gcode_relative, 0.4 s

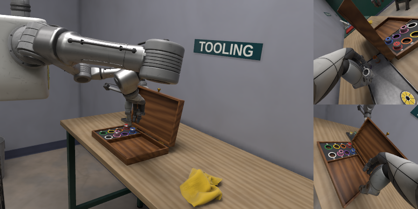R 457 -129 173, 0 1 -100, 78 62 0, 46, tips 13 19 134, 25 82 136, 6 82 135, -10 44 71. L 706 251 96, 0 -3 -100, -12 99 -3, 24, tips 15 -30 134, 26 -71 136, 6 -69 135, -11 -45 63. Base. Camera 21 -1076 534, 49 84 -26, 87 -49 7

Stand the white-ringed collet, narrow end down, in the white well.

T1 G91 G1 X0.0 Y0.8 Z0.1 A0.0 B0.0 C0.0 S46.4
T2 G91 G1 X-69.0 Y52.9 Z14.0 A-3.1 B0.1 C-3.7 S8.5
T2 M100 (thumb) 0.1 -2.2 -1.1
T2 M100 (index) 0.1 2.0 -1.0
T2 M100 (middle) 0.0 1.0 0.0
T2 M100 (ring) 0.0 -1.1 -2.9
